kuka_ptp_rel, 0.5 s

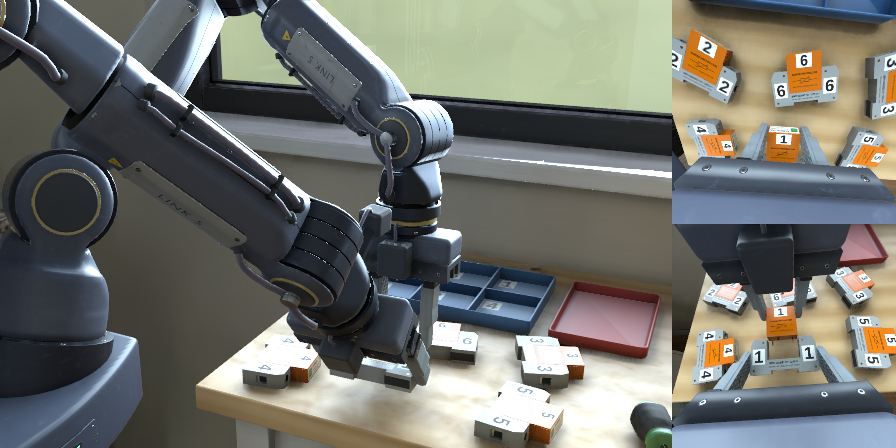R joints -50 61 -15 85 56 34 86, 417 262 49, -1 64 -77, 100 2 0, 89. L joints 51 27 43 106 139 -57 102, 415 340 48, 0 -7 -100, 100 1 0, 45. Torso joints 495. Camera 709 -427 458, -42 85 -33, 90 44 -1

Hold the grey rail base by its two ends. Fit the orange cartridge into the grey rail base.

R: GRIP(79.4)
L: PTP_REL {A1 -1.62, A2 0.10, A3 -0.16, A4 0.81, A5 -0.33, A6 0.32, A7 2.08}
L: GRIP(34.9)
